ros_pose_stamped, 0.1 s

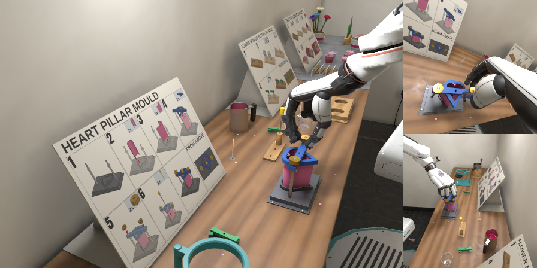R 326 360 136, 1 -1 -100, 97 -24 1, 25, tips 25 48 175, 34 92 178, 10 96 179, -14 57 94, -31 56 85. Base. Camera 25 1139 560, 56 -69 -46, -77 -63 0
pose: {position: {x: 0.3258, y: 0.3596, z: 0.1363}, orientation: {x: 0.787, y: 0.617, z: 0.002, w: 0.006}}
gripper: {position: 0.0245}
thumb: {thumb_x: 0.0253, thumb_y: 0.0484, thumb_z: 0.1747}
index: {index_x: 0.0339, index_y: 0.0920, index_z: 0.1778}
middle: {middle_x: 0.0096, middle_y: 0.0964, middle_z: 0.1789}
ring: {ring_x: -0.0139, ring_y: 0.0566, ring_z: 0.0939}
little: {little_x: -0.0305, little_y: 0.0555, little_z: 0.0848}
base: {forward: 0.0000, left: 0.0000, turn_left: 0.000}

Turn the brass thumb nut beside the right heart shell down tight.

pose: {position: {x: 0.3233, y: 0.3467, z: 0.1354}, orientation: {x: 0.788, y: 0.616, z: -0.001, w: 0.003}}
gripper: {position: 0.0292}
thumb: {thumb_x: 0.0216, thumb_y: 0.0413, thumb_z: 0.1764}
index: {index_x: 0.0339, index_y: 0.0921, index_z: 0.1778}
middle: {middle_x: 0.0090, middle_y: 0.0920, middle_z: 0.1776}
ring: {ring_x: -0.0140, ring_y: 0.0571, ring_z: 0.0935}
little: {little_x: -0.0303, little_y: 0.0556, little_z: 0.0841}
base: {forward: -0.0002, left: -0.0001, turn_left: 0.001}
